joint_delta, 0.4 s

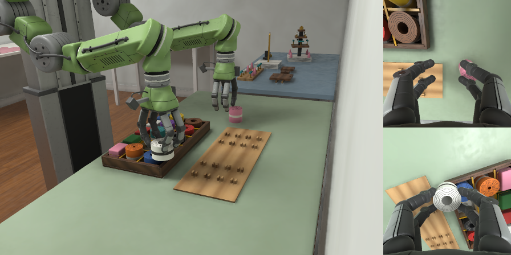R joints -15 -20 64 59 133 130 -29, 463 -100 95, 1 -1 -100, -100 5 -1, 40, tips 19 -28 146, 18 28 146, -18 28 146, -18 -28 146. L joints 14 -36 71 66 45 -126 -45, 405 277 81, 0 -1 -100, -26 97 -1, 50, tips 19 33 146, 18 -33 147, -18 -32 146, -18 33 147. Torso joints 827. Base. Camera 1001 -631 439, -59 71 -38, 78 63 -3

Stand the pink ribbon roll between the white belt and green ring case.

R390438527538496515457485t500513497i500480495m500481495r500519495 L591567465465490509403501t500500500i500500500m500500500r500501500 B500500500
